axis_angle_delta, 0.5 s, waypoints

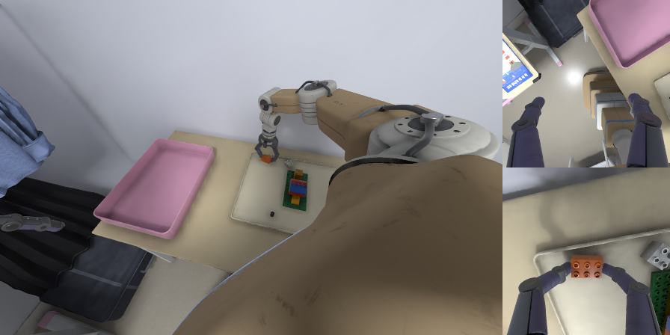R 418 -507 768, 0 0 -100, -95 -32 0, 41, tips 0 -28 145, 0 29 146. L 400 194 1090, 0 0 -100, 0 -100 0, 126, tips 0 75 146, 0 -74 147. Base. Head -45 51. Camera 74 -55 1390, 44 -44 -78, -71 -71 0

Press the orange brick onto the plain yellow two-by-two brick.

right position: -7.0 -1.1 4.1; rotation: 0.00 0.00 -1.00 31.3; gripper: 2.6; thumb: 0.0 2.9 -1.2; index: 0.0 -4.3 -2.0
left position: 0.0 0.0 0.0
base: 0.0 0.0 0.0
